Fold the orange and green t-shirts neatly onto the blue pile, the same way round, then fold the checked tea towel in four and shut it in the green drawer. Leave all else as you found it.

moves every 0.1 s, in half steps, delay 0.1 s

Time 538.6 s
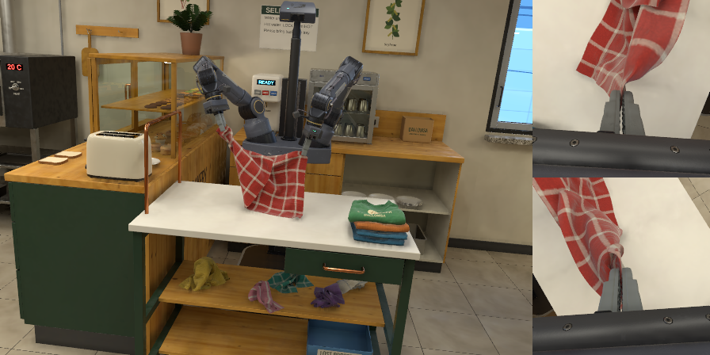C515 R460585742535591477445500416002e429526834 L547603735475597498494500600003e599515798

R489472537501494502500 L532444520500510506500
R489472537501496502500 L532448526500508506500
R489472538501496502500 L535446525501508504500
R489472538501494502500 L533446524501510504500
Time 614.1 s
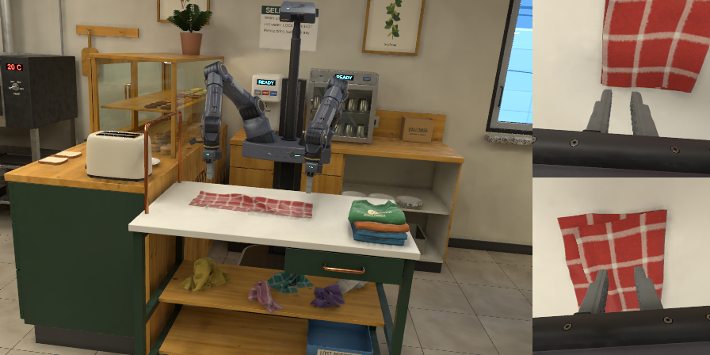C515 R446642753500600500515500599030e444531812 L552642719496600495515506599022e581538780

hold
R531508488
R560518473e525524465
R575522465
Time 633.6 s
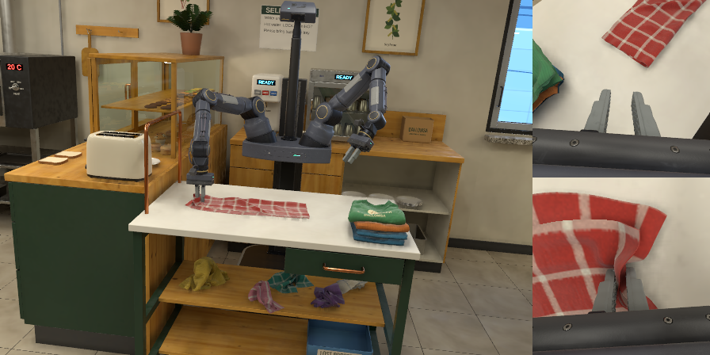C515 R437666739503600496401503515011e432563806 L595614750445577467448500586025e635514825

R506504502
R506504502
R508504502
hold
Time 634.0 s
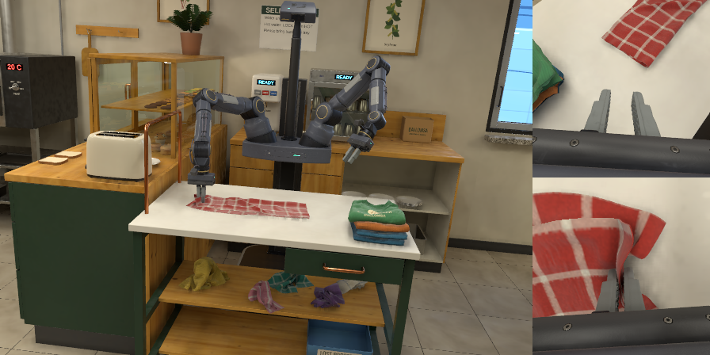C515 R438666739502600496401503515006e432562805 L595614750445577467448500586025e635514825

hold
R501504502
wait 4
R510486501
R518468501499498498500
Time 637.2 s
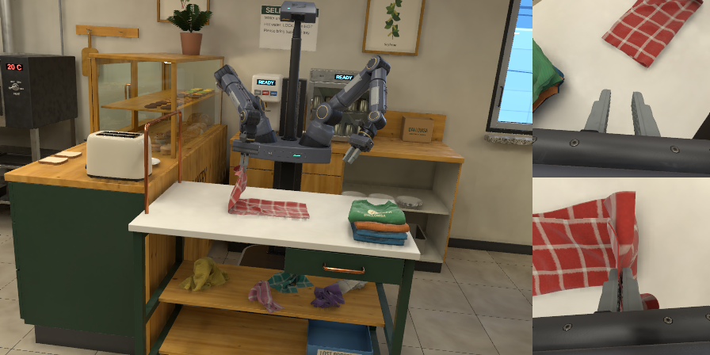C515 R483627735491599492401491511003e457534802 L595614750445577467448500586025e635514825

R540518499498500506500
R538518498498498506500
R538518498499498504500e528518483
R540518499499498504500e528520483
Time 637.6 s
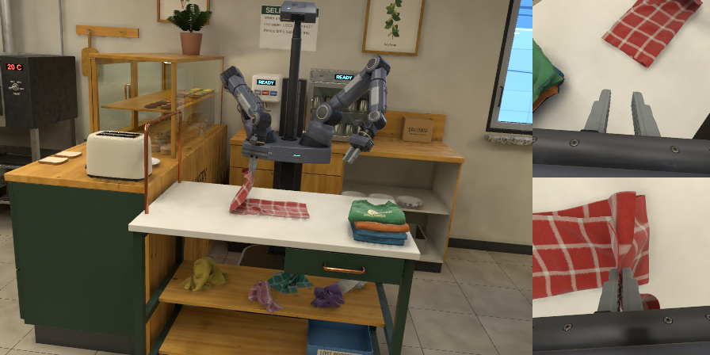C515 R492631734487599492401488510003e464535798 L595614750445577467448500586025e635514825

R539518501498498506500
R540516499
R538516498497500503500
R538518498496500505500
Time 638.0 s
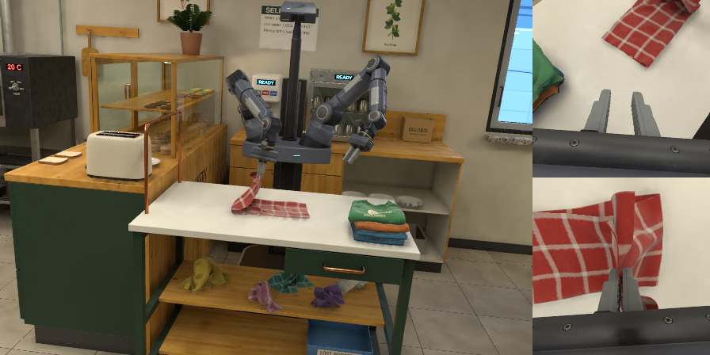C515 R501635733484598491402485509003e471539795 L595614750445577467448500586025e635514825

R540518499498498506500
R540518499499498504500
R538516498499500504500
R537516500498500506500
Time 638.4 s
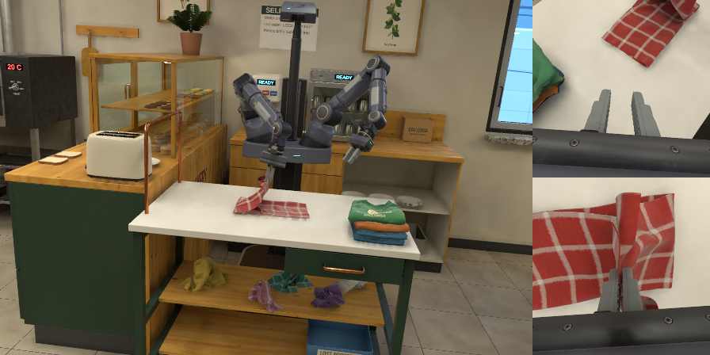C515 R510639732480597489402481509003e479542792 L595614750445577467448500586025e635514825

R537518500498498506500
R540518499499498504500
R540518499499498504500
R535516500499498504500
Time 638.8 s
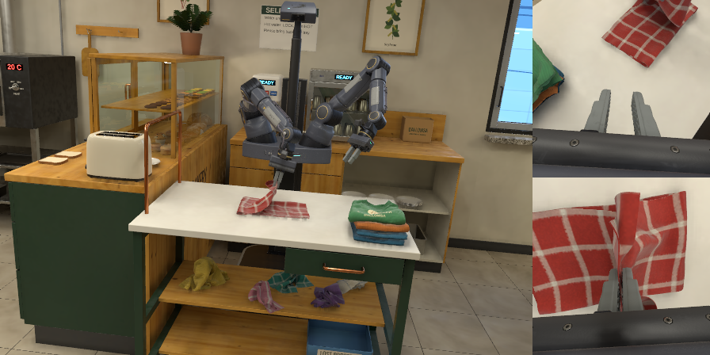C515 R519643731477597489403478508003e488547790 L595614750445577467448500586025e635514825

R521510500
R506500502498500501500
hold
hold
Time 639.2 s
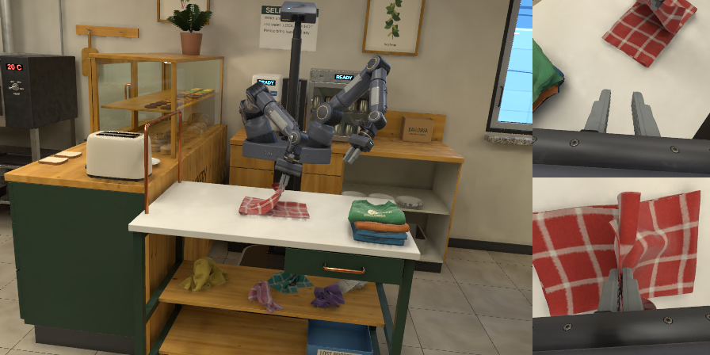C515 R524646731475596488403476508003e494549789 L595614750445577467448500586025e635514825

hold
R498500501
hold
R496500501
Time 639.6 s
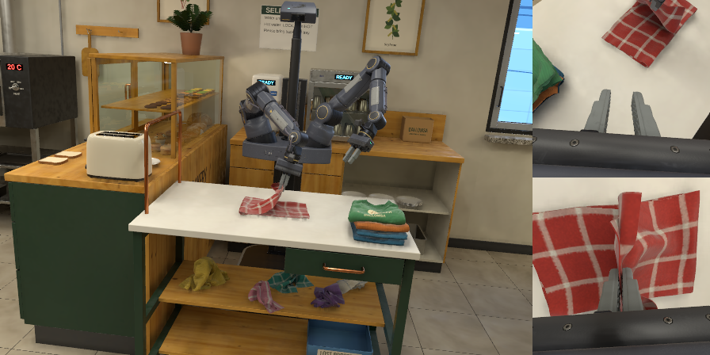C515 R524646731475596487403476508003e494549789 L595614750445577467448500586025e635514825

hold
hold
hold
R501484502e494500498
R506468502
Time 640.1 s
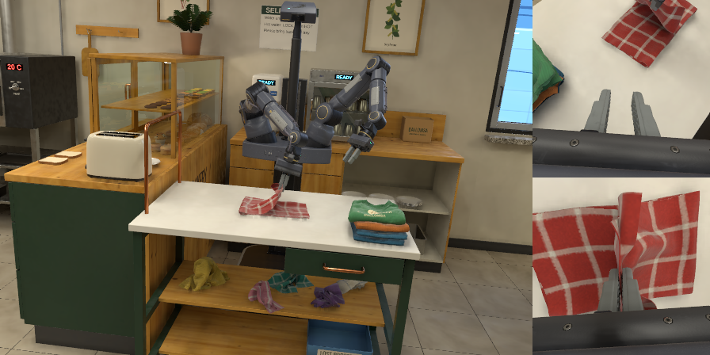C515 R523646731475596487403476508003e494549789 L595614750445577467448500586025e635514825

R508462502
R508462502
R508462502
R506462502498500499500
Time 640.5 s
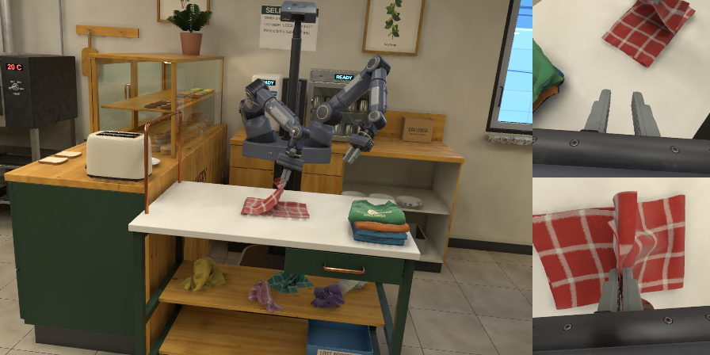C515 R525639730475596487403476508003e493546790 L595614750445577467448500586025e635514825

R508464502
R508462500
R506462502
R506468502
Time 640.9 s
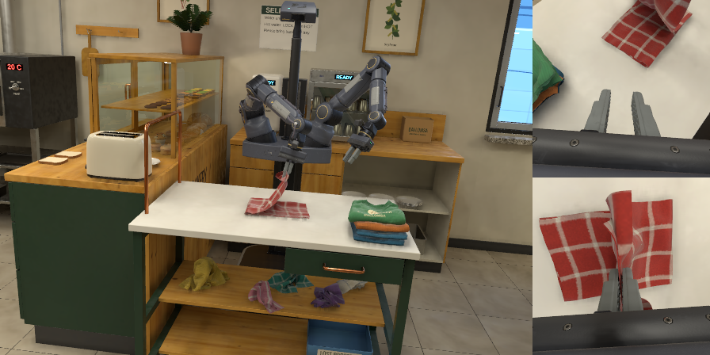C515 R527630730475596487403476508003e494542792 L595614750445577467448500586025e635514825

R510490501498500499500
R515516500
R516528501496500499500
R516528503
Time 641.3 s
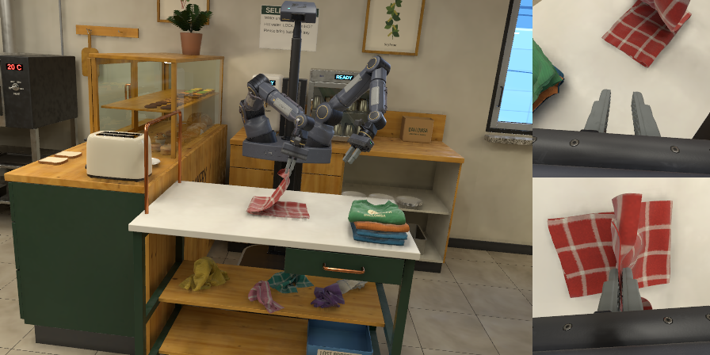C515 R530630730475596486403477509003e496543792 L595614750445577467448500586025e635514825

R516528503496498499500
R516528501
R516528501498498499500
R516528501497500497500
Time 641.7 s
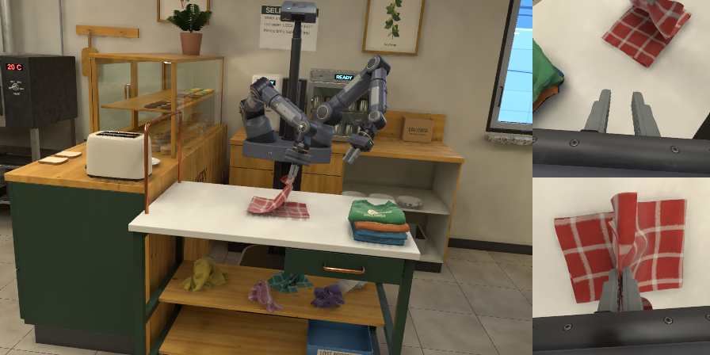C515 R534636730476596484403477508003e499546791 L595614750445577467448500586025e635514825

R514528502497500497500
R514528502
R516526501498498499500
R516528501496498499500
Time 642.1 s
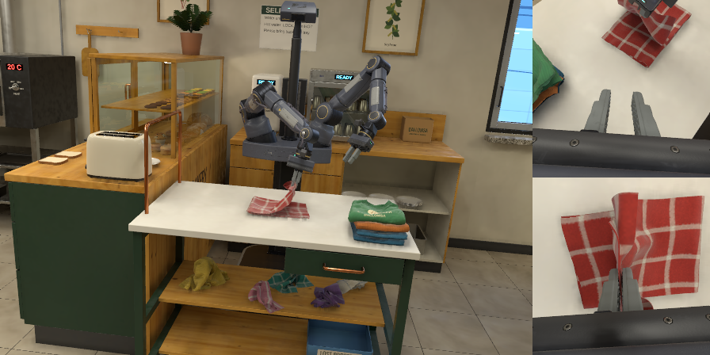C515 R537642729477596482403479508003e502550790 L595614750445577467448500586025e635514825

R514526502e507524496
R512524503499500498500
R510522501
R510522501501500498500
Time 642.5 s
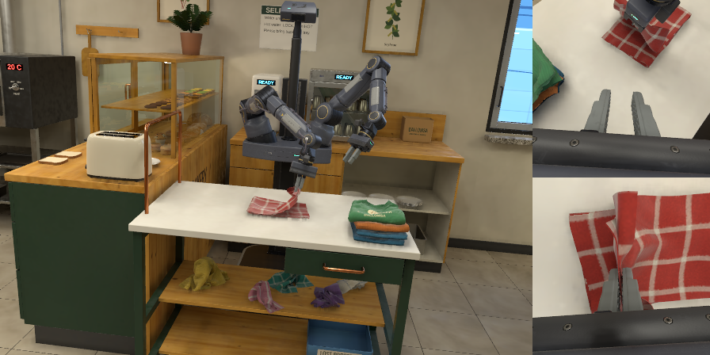C515 R541649729479596480402480508003e504555789 L595614750445577467448500586025e635514825

R512524501
R510524503499498498500
R510522503
R510524503499500498500
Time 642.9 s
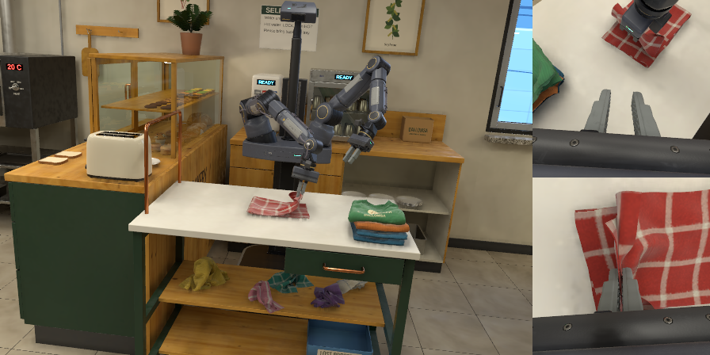C515 R544654729480596480402481508003e506559789 L595614750445577467448500586025e635514825

R512522501
R510522503501500498500
R506512502
hold
